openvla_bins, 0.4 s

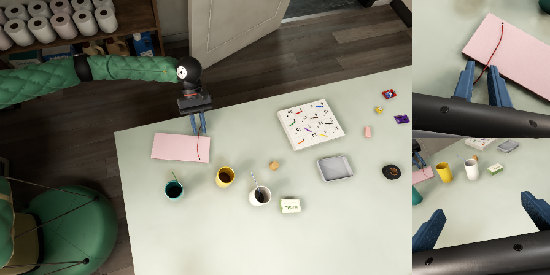R 64 411 446, 39 -57 73, 91 36 -21, 110. L -25 -27 829, 16 92 35, -96 22 -15, 20. Camera 778, 5 -37 -93

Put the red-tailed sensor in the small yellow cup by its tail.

128 128 128 128 128 128 255 128 128 129 127 129 128 0
